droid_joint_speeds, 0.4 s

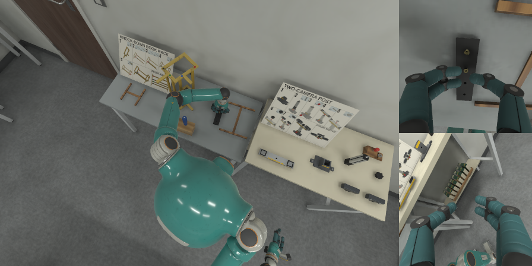R joints -54 7 35 127 -87 37 -110, 120 -468 74, 81 -6 -58, -46 -69 -56, 34, tips 0 -26 145, 12 25 146, -12 25 146. L joints 65 51 -61 79 73 -79 152, 520 254 34, -2 0 -100, 37 -93 -1, 12, tips 0 15 129, 12 -14 131, -12 -14 131. Torso joints 466. Base. Camera -40 -12 1295, 26 20 -94, 64 -77 1

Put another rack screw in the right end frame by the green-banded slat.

[0.00, 0.00, 0.00, 0.00, 0.00, 0.00, 0.00, 0.73, 0.000, 0.000, 0.000, 0.000, 0.000, 0.000, 0.000, 0.000, 0.000, -0.01, -0.01, -0.01, -0.01, -0.01, 0.02, 0.00, 0.90, 0.000, 0.000, 0.000, 0.000, 0.000, 0.000, 0.000, 0.000, 0.000, 0.000, 0.000, 0.000, 0.000]
